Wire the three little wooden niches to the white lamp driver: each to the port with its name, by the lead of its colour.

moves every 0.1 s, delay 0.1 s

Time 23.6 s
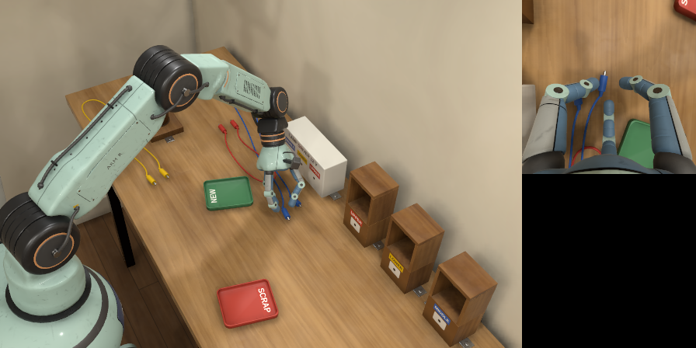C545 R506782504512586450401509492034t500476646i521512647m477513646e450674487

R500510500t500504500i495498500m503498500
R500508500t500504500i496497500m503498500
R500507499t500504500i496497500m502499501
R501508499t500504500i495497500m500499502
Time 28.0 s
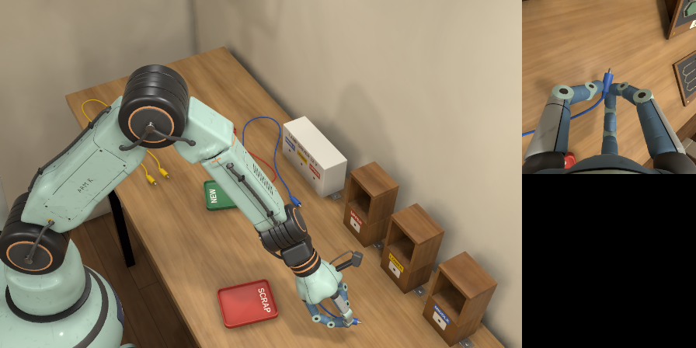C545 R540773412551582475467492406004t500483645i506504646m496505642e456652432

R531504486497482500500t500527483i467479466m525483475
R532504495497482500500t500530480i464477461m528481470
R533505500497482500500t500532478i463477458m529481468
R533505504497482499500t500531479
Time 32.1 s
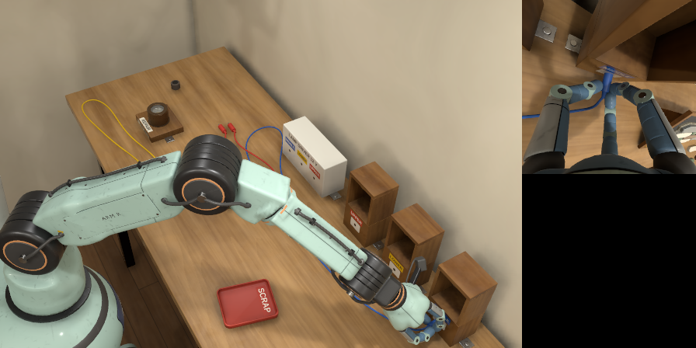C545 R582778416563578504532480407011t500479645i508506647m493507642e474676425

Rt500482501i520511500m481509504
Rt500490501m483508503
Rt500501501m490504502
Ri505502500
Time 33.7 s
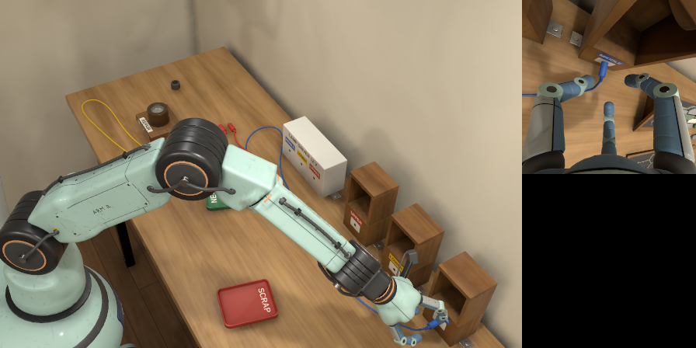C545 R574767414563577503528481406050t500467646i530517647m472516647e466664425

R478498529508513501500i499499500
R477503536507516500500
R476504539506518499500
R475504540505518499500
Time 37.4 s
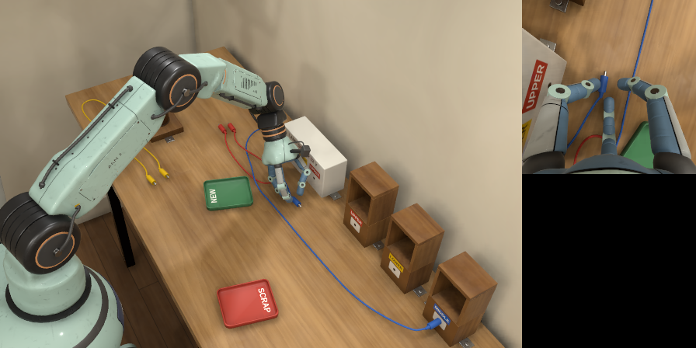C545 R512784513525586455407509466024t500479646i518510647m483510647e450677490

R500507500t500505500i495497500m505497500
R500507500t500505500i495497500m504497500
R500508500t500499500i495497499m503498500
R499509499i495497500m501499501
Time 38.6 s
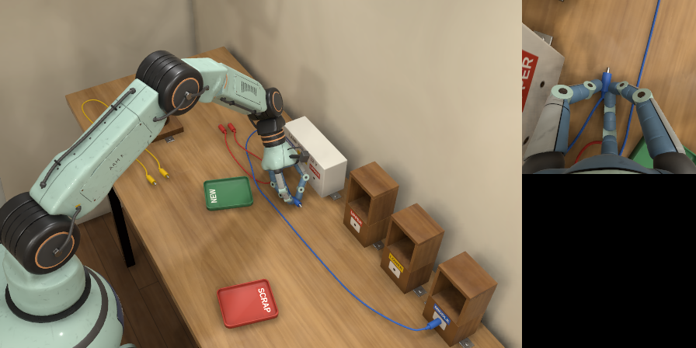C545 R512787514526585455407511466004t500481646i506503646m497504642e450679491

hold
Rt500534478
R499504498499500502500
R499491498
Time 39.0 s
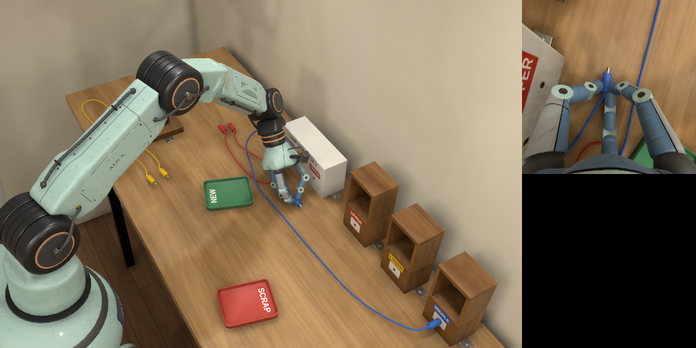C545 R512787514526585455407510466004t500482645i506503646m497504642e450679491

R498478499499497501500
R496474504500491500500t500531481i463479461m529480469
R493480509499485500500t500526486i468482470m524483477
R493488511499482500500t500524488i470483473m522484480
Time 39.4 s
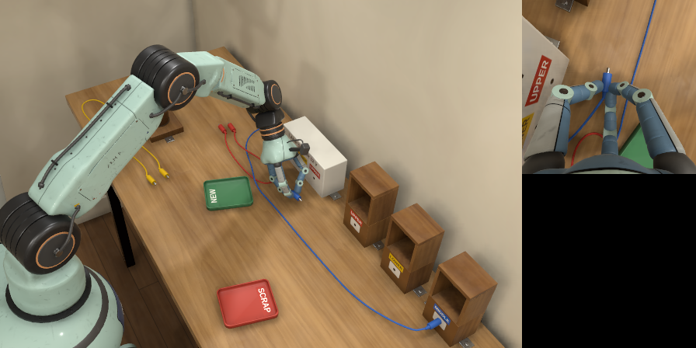C545 R511778515531585458412509454004t500482645i506503646m497504643e446671489

R493493511499482499500t500524487i470483472
R492495511499481499500i470483473
R492495511500481500500t500525486
R492495511500481500500
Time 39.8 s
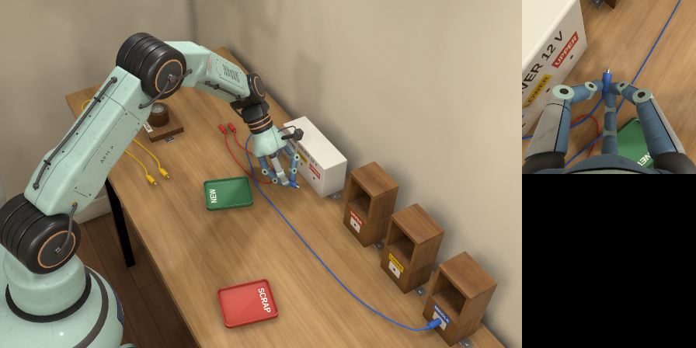C545 R508776520541584466426509433004t500482646i507503646m497504643e441665488

R493495511500481500500t500526484i469483470m524483477
R493495511500482500500t500525486i470483473m522484480
R493496511500482499500
R494497511499481499500
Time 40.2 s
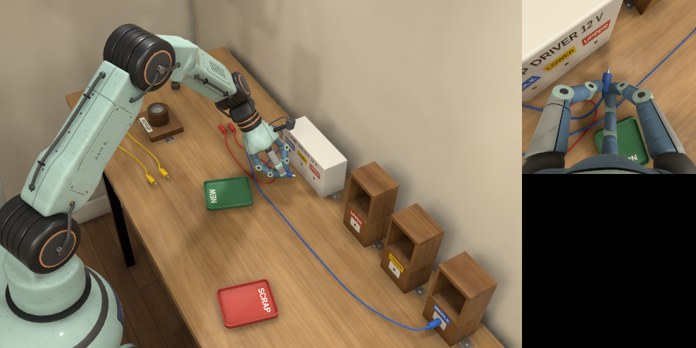C545 R505773525549584479448509415004t500482646i507503646m497504643e437660486

R494499511499481500500
R495500512500481500500
R495502512500481500500
R496504512499481501500
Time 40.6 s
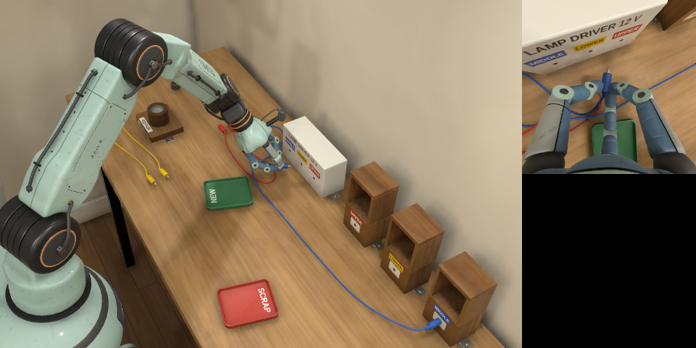C545 R503773531554584495478509403004t500482646i507503646m497504643e435657484

R497506512499481501500
R498507512500481500500
R498507512500482500500
R497507511499483501500
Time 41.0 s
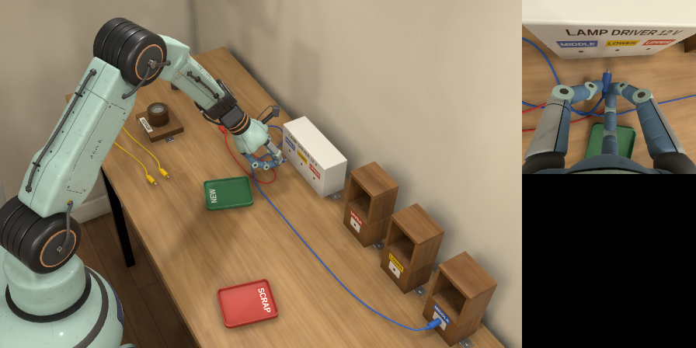C545 R502776536554584508503508400004t500482646i507503646m497504643e436657484

R498506510499484501500
R499505508500487500500
R499504506501490500500
R499502504501494500500
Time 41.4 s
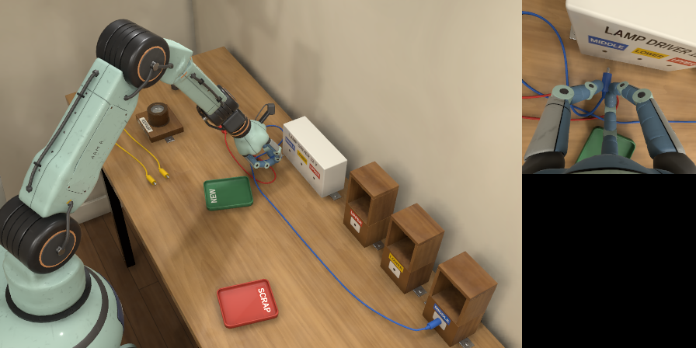C545 R501778541550585519526507404004t500482646i507503646m497504643e437658484

R500501502500498500500
hold
hold
R503499502501501499500
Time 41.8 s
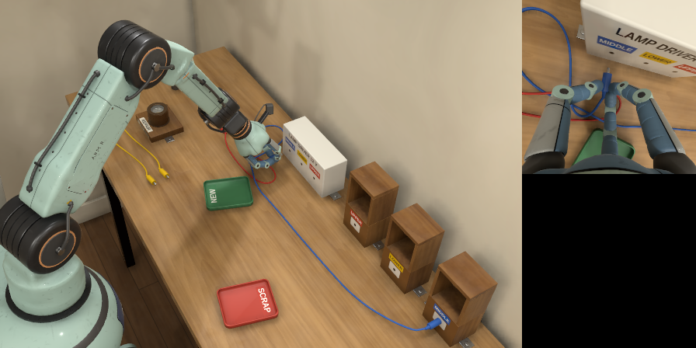C545 R501779542549585520528507404004t500482646i507503646m497504643e437658484

R506499504501503498500
R507500505501503498500
R506501505
R506500503500501499500
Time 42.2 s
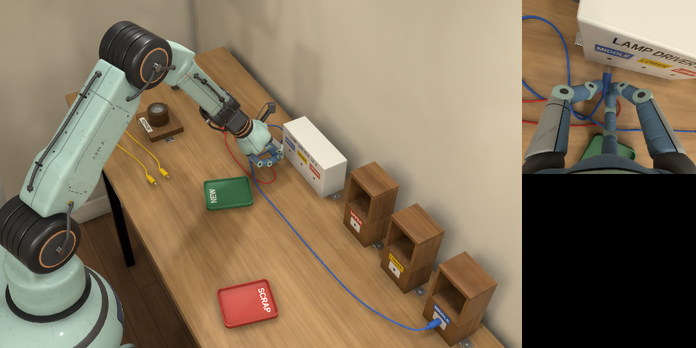C545 R503779543552583520525508403004t500482646i507503646m497504643e438659485

R505500502
R504500502
R504500503
R505500503
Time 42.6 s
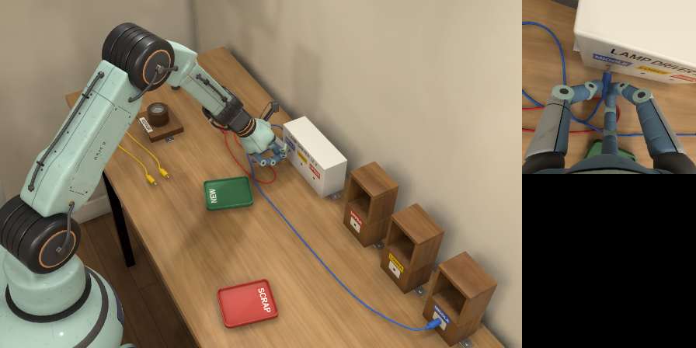C545 R505779544553583519524507403004t500482646i507503646m497504643e438661486

R506500503
R507500504t500526484i469482470m524483477
R509500505t500530481i465481465m527481472
R511499506t500533478i463479460m530480467
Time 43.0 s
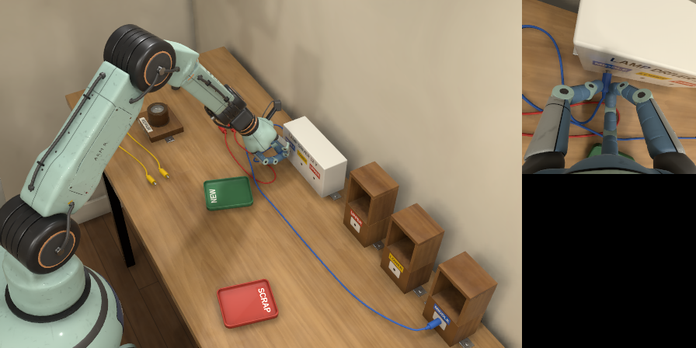C545 R507779545552583519524507403004t500482646i506504646m497505643e439662486

R510500505t500534477i462478457m532479465
R509500504
R508500503501500499500t500533477
R504500501
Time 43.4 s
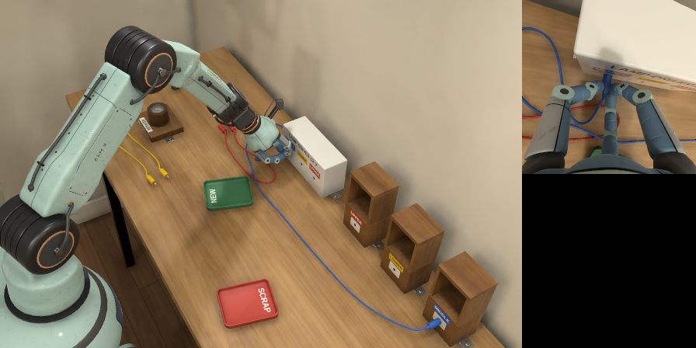C545 R507779546552583519525507403004t500483645i505504646m496506643e440662486

R500500498
R500500498
R500500499
hold
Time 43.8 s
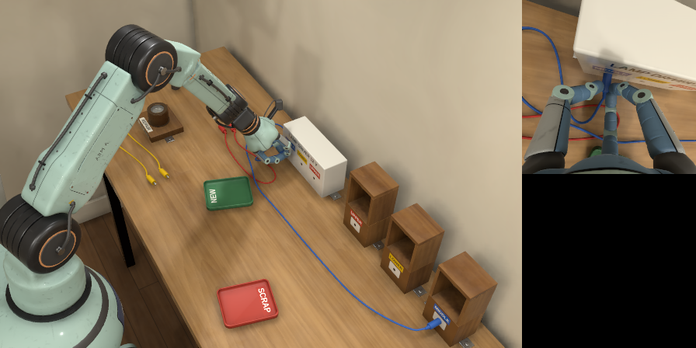C545 R507779546553583520524508403004t500483645i506504646m497505643e439662486

hold
Rt500518490i477487482m518487485
Rt500501500i499500500m501500500
Rt500498500i502501500m498501500
Rt500496499i503502499m496502500
Rt500490499i512507499m487506501
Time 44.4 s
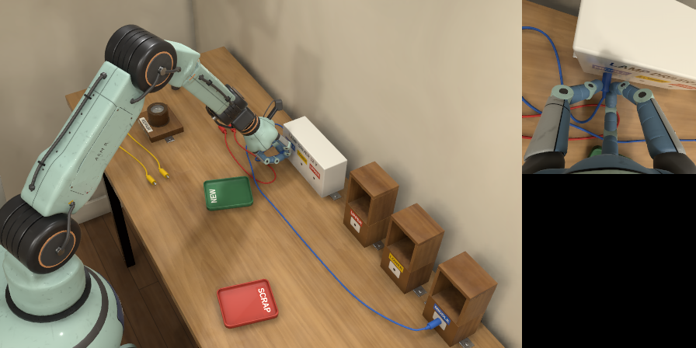C545 R507779546553583520524508403010t500479646i509505647m495506643e439662486

Rt500480500i519511500m479510503
Rt500485501m481509503
Rt500496501m486506502
Ri505503500
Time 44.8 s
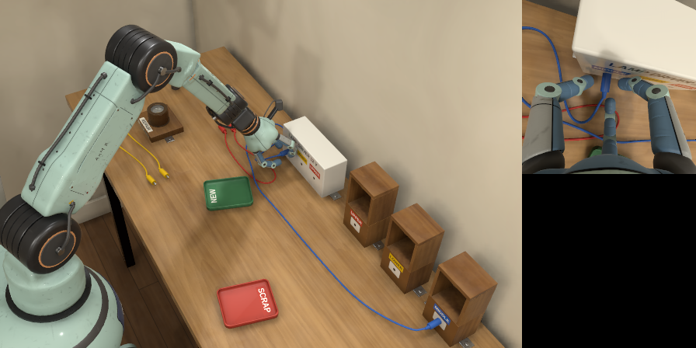C545 R507779546553583520524508403046t500463646i525515647m477515646e439662486

Rm496501501
Ri502501500
Ri502501500
R499500499
R498500498i502501500
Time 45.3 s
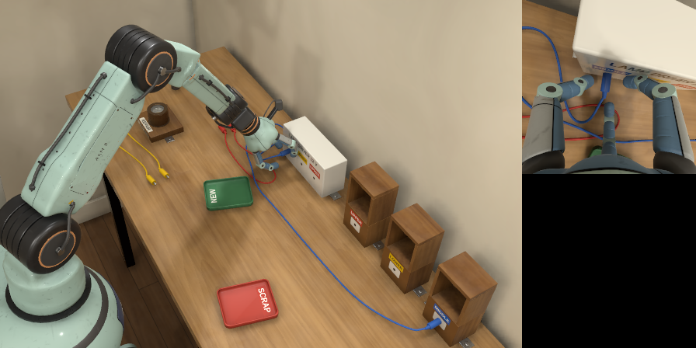C545 R507779546553583520524508403050t500467646i528517646m472517647e439661486

R496498498i501500500
R493494497
R491489495
R491483494
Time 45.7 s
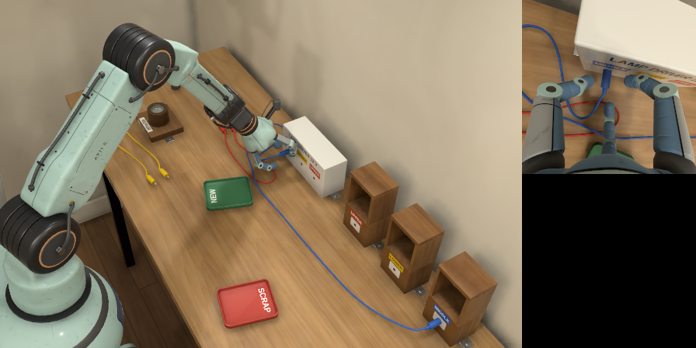C545 R505777544553583520524508403051t500467646i529517646m472517647e437658484

R489478495500499500500
R487476497500497500500
R486482502500492500500
R488494509501487500500
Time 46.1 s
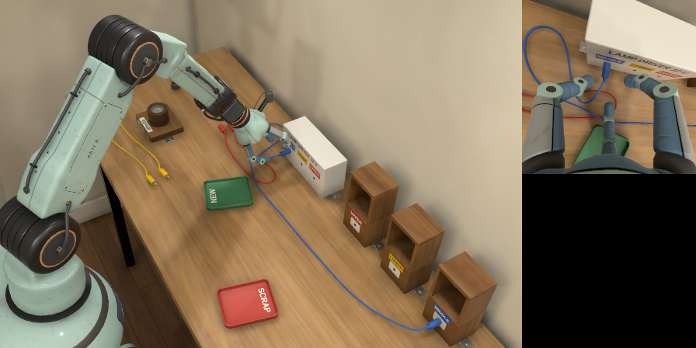C545 R500767543552582522528508404050t500467646i529517646m472517647e432651479

R490502515502483500500
R490503517502482500500
R489503517501482501500
R489503517501482501500
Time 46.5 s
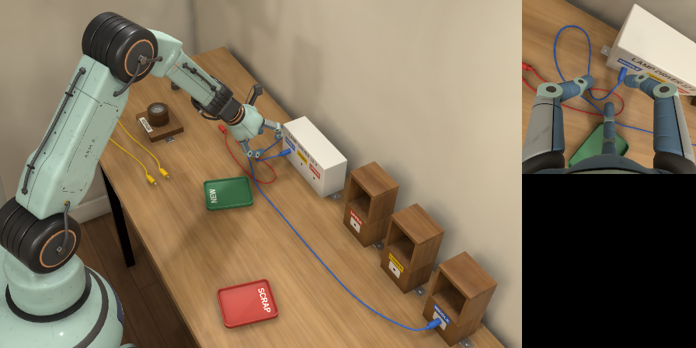C545 R495767550545582536551510414050t500467646i529517646m472517647e433651479

R490503517502481501500
R490503517503481501500
R490503517502482502500
R490503517501482502500
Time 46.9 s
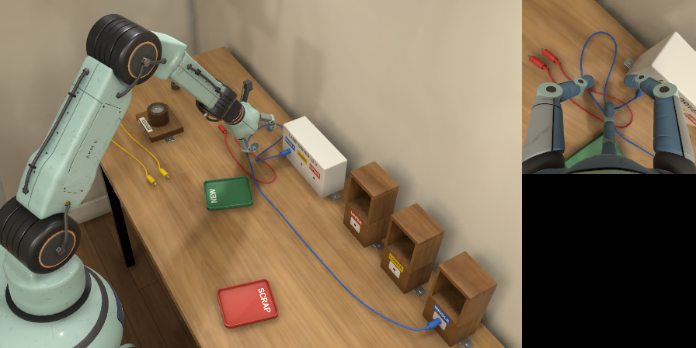C545 R490769558532581549572513432050t500467646i529517646m472517647e435653480

R490503517500482501500
R490504517500482501500
R490504518500481500500
R490505518499481500500
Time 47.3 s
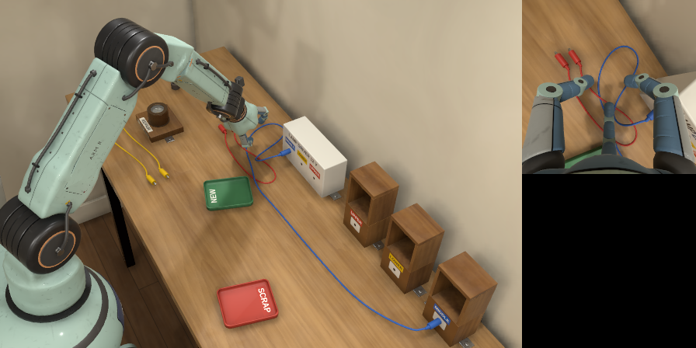C545 R484771566514581557589514457050t500467646i529517646m472517647e438657482

R490505518499482500500
R490505518499482500500
R491505518499481499500
R491505517498482499500
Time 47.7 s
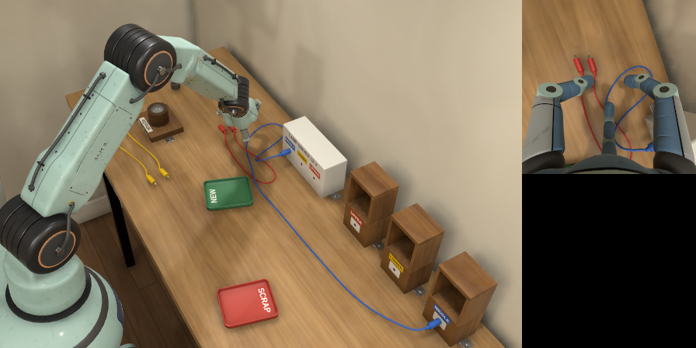C545 R480773573501582557597513480050t500467646i529517646m472517647e440663487

R491504516498483499500
R491504515498484498500
R493504513498486498500
R494503511498489498500
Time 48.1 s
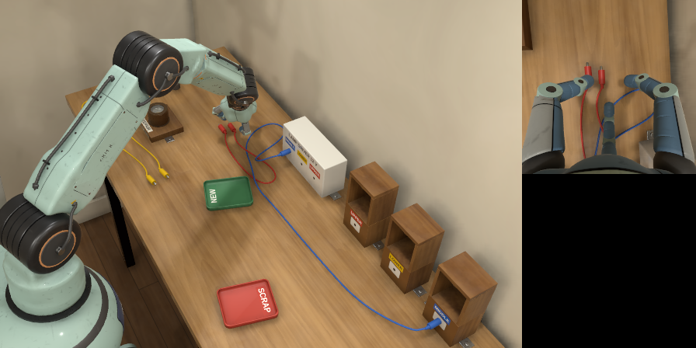C545 R475775581488585552599510507050t500467646i529517646m472517647e441669491

R496502508498493499500
hold
hold
hold
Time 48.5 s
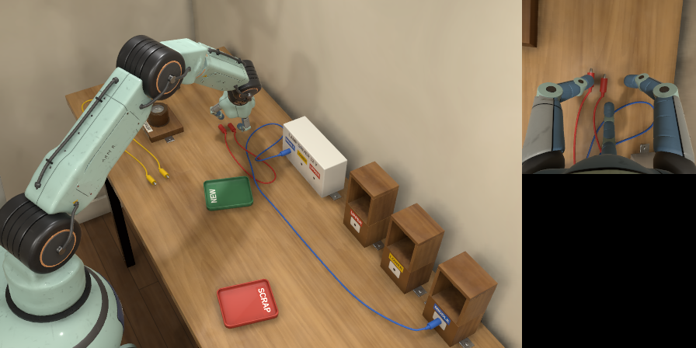C545 R474776583485586550599509514050t500467646i529517646m472517647e441671493

R502503500501498500500t500505500i496498500m504497500
R504508500501495500500
R505512501500495500500i496498500m504497500
R504513501500496500500t500505500i496498500m505497500
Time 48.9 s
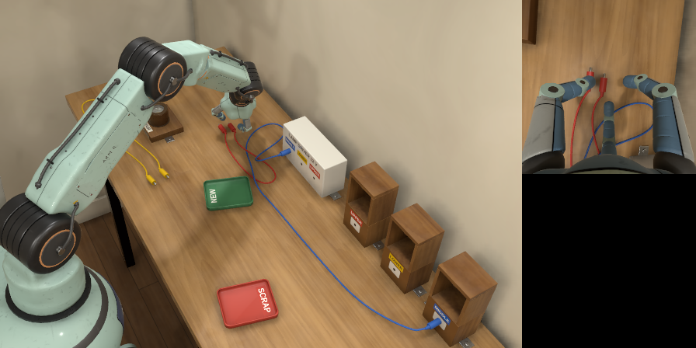C545 R475779583483585549598509519042t500471646i526515646m475514647e443675494

R502513500500497499500i496498500m505498500
R501512500t500504500i496498500m505498500
R500510500t500504500i496498500m505497500
R500509500t500504500i496498500m505497500
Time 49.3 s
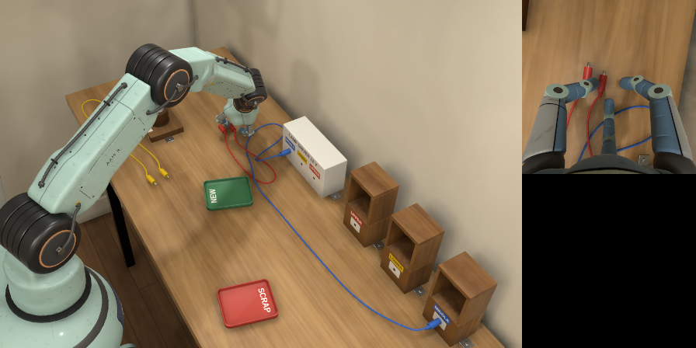C545 R476784583482585549597508521032t500476646i521513646m480512647e445678495

R500508500t500504500i496498500m505497500
R499507501t500504500i496498500m503498500
R499508501t500499500i496497500m502498501
R499509501t500499500i496497500m501498501
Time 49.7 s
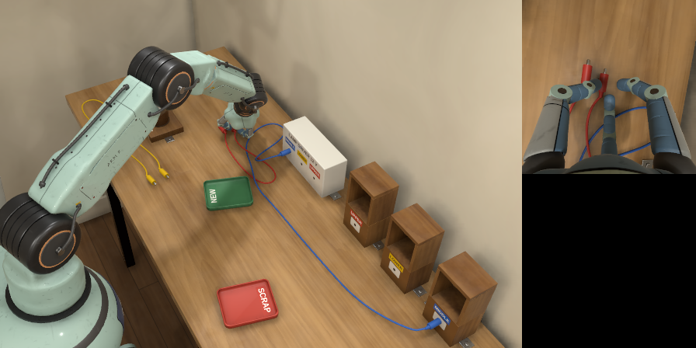C545 R476786583482585549597508521019t500480646i517510646m490507644e445680496

R500509501500500501500i496497500m500499502
R499508502i496498500m498500503
Ri496498500m493502504
Ri496498500
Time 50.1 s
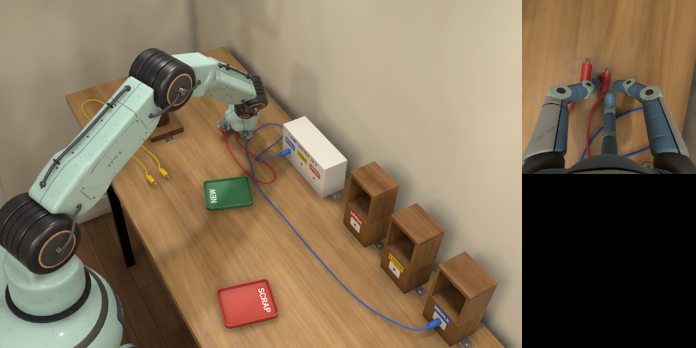C545 R476787583482585549597509521012t500478646i513507647m496505643e446681496

R499507502i496497500
Ri496497500
Ri495497500
Ri495497500
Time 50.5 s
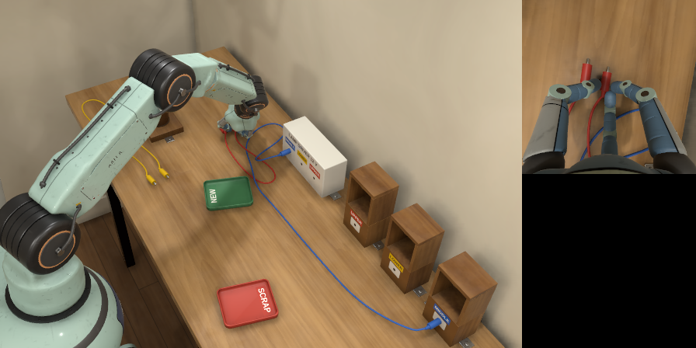C545 R476787583481585549597509522009t500478646i509505647m496505643e446681496

Ri496498499m493502503
Rt500513494i482490487m509493494
R499505501t500526486i468482470m523485480
R499492499t500535477i461478455m532480466
